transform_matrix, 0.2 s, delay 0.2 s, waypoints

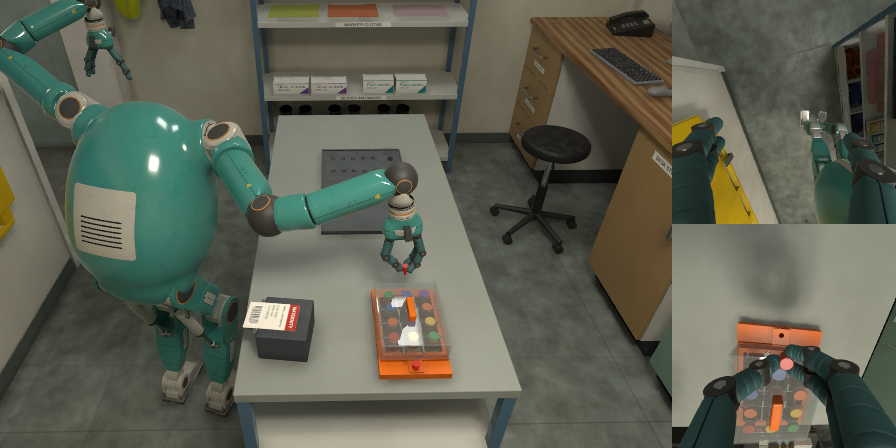R -125 -751 961, -1 -11 -99, 46 -88 9, 5, tips 0 -12 145, 12 9 146, -12 11 147. L 375 355 1126, 0 0 -100, 0 -100 0, 126, tips 0 75 145, 12 -74 147, -12 -74 147. Base. Camera -1041 -847 1772, 77 22 -61, 27 -96 0
right matrix: 0.889 0.457 -0.011 -0.125 0.454 -0.885 -0.109 -0.751 -0.059 0.092 -0.994 0.961; gripper: 0.005; thumb: 0.000 -0.012 0.145; index: 0.012 0.009 0.146; middle: -0.012 0.011 0.147
left matrix: 1.000 0.002 0.000 0.375 0.002 -1.000 -0.002 0.355 0.000 0.002 -1.000 1.126; gripper: 0.126; thumb: 0.000 0.075 0.145; index: 0.012 -0.074 0.147; middle: -0.012 -0.074 0.147
base: 0.000 0.000 0.000

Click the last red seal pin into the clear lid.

right matrix: 0.890 0.455 -0.011 -0.125 0.451 -0.885 -0.113 -0.751 -0.061 0.096 -0.993 0.952; gripper: 0.000; thumb: 0.000 -0.002 0.141; index: 0.012 0.003 0.144; middle: -0.012 0.000 0.143
left matrix: 1.000 0.002 0.000 0.376 0.002 -1.000 -0.001 0.355 0.000 0.001 -1.000 1.126
base: -0.001 0.000 0.000
